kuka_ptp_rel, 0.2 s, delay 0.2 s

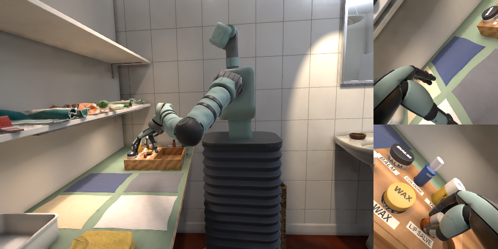R joints 28 29 -27 92 41 -79 54, 536 -201 90, 2 0 -100, 100 7 2, 15, tips 13 25 104, 18 53 105, 3 54 106. L joints 25 57 -36 133 61 -106 99, 398 232 183, 0 0 -100, -100 -10 0, 81, tips 13 10 103, 18 -89 104, 3 -90 105. Torso joints 343. Base. Camera 14 1196 438, 19 -97 -14, -98 -19 -4

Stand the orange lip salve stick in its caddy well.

R: PTP_REL {A1 0.09, A2 -0.05, A3 -0.06, A4 -0.40, A5 -0.09, A6 0.34, A7 -0.19}
R: GRIP(0.4)
R: SET_index({index_x -0.5, index_y -1.3, index_z -0.3})
L: PTP_REL {A1 0.05, A2 -0.03, A3 -0.01, A4 -0.09, A5 0.02, A6 0.02, A7 -0.05}
